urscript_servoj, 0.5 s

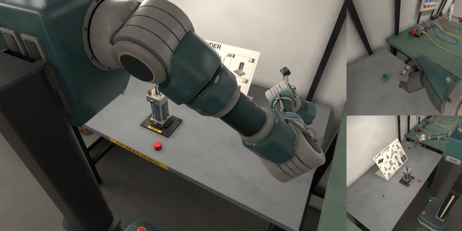R joints 20 45 -36 79 5 -56 115, 593 -394 114, 43 16 -89, 34 -94 0, 11, tips 15 28 124, 15 66 126, 6 43 74, -10 40 66, -22 39 59. Torso joints 900. Base. Camera -219 -387 771, 61 42 -67, 52 -85 -6
servoj([0.3450, 0.7873, -0.6230, 1.3773, 0.0927, -0.9706, 2.0035])
rq_move(224)
set_thumb([0.015, 0.028, 0.124])
set_index([0.015, 0.066, 0.126])
set_middle([0.006, 0.043, 0.074])
set_ring([-0.010, 0.040, 0.066])
set_little([-0.022, 0.039, 0.059])
set_torso([0.900])
set_base([0.000, 0.000, 0.0000])

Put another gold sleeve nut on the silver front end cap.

servoj([0.4639, 0.6213, -0.6061, 0.9616, -0.0345, -0.8882, 2.1328])
set_thumb([0.014, 0.027, 0.124])
set_index([0.015, 0.066, 0.125])
set_middle([0.006, 0.043, 0.073])
set_little([-0.021, 0.039, 0.059])
set_torso([0.899])
